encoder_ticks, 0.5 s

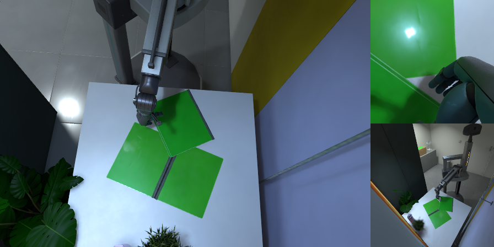R joints 53 73 54 -2 -79 56, 363 -366 821, 13 62 -77, -31 -72 -63, 57, tips 15 12 122, 21 83 123, 4 83 122, -12 84 120, -28 85 106. Torso joints 707. Camera 736 -682 2030, -20 31 -93, 68 72 9
2648,2874,54,2029,1153,2689,57,15,12,122,21,83,123,4,83,122,-12,84,120,-28,85,106,707

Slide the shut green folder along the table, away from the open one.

2526,2871,55,1907,1132,3031,93,15,-9,122,21,103,119,4,105,123,-12,104,120,-28,101,99,707
